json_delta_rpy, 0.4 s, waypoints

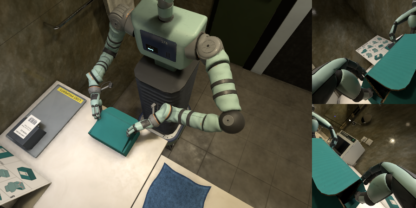R 461 -141 920, 44 42 -79, 72 36 59, 26, tips 12 23 104, 18 61 105, 4 62 105. L 457 56 918, 45 -40 -80, -73 35 -58, 28, tips 11 -22 104, 18 -63 105, 4 -63 105. Base. Camera 660 331 1757, -41 -26 -87, -50 86 -2

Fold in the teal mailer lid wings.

{"right": {"position": {"x": 3.1, "y": -9.8, "z": 9.2}, "rotation": {"roll": -1.2, "pitch": 1.4, "yaw": 1.5}, "grip": 0.38, "thumb": {"thumb_x": 0.9, "thumb_y": -5.3, "thumb_z": 1.2}, "index": {"index_x": -0.1, "index_y": 2.6, "index_z": 1.0}, "middle": {"middle_x": 0.0, "middle_y": 1.9, "middle_z": 0.9}}, "left": {"position": {"x": -1.0, "y": 11.7, "z": 16.5}, "grip": 0.40, "thumb": {"thumb_x": 2.1, "thumb_y": 5.4, "thumb_z": 1.0}, "index": {"index_x": 0.0, "index_y": -1.7, "index_z": 0.0}, "middle": {"middle_x": 0.0, "middle_y": -1.6, "middle_z": 0.4}}, "base": {"forward": -0.1, "left": 0.0, "turn_left": 0.0}}
